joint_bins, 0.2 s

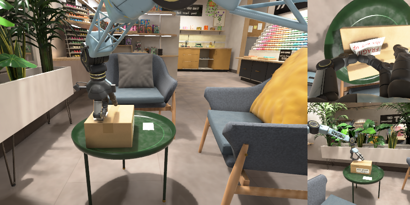R joints -22 69 -42 58 -145 -56 -142, 979 12 526, 15 -17 -97, 62 -75 22, 0, tips 0 -14 157, 30 104 172, 0 6 159, -30 110 169. Torso joints 162. Camera 321 437 815, 63 -73 -28, -75 -66 2

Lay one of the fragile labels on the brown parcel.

128 127 128 128 128 127 128 55 128 119 130 128 134 123 128 140 131 128 130 126 128
